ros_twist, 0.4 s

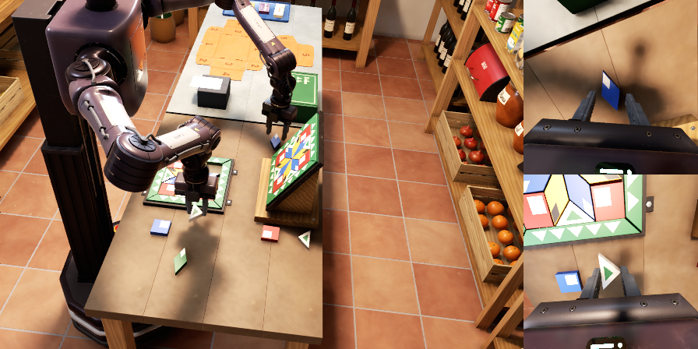R 309 -239 60, 1 0 -100, 99 -11 0, 33. L 546 161 44, 0 0 -100, 87 -49 0, 50. Base. Camera 421 -1185 1073, 5 74 -67, 100 0 7

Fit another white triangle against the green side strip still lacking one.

right_twist: {linear: {x: -0.031, y: 0.244, z: 0.003}, angular: {x: -0.01, y: 0.02, z: -1.56}}
right_gripper: {position: 0.027}
left_twist: {linear: {x: 0.001, y: 0.001, z: -0.001}, angular: {x: 0.00, y: 0.00, z: 0.00}}
left_gripper: {position: 0.050}
cmd_vel: {linear: {x: 0.000, y: 0.000}, angular: {z: 0.000}}
